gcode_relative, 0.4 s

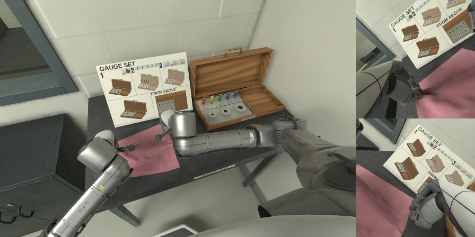R 548 -107 77, 11 1 -99, 99 11 11, 0, tips 17 40 131, 24 53 134, 7 52 134, -11 56 132. L 523 116 77, 10 1 -99, -99 -10 -10, 0, tips 17 -41 134, 24 -49 134, 6 -53 136, -11 -51 131. Base. Head -18 50. Camera 128 -24 671, 61 -20 -77, -31 -95 0

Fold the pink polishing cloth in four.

T1 G91 G1 X-6.7 Y0.4 Z-12.9 A0.9 B1.8 C-1.0 S50.2
T1 M100 (thumb) -3.4 -19.5 1.9
T1 M100 (index) 0.3 28.3 0.7
T1 M100 (middle) 0.1 26.9 -0.2
T1 M100 (ring) 0.0 20.8 0.2
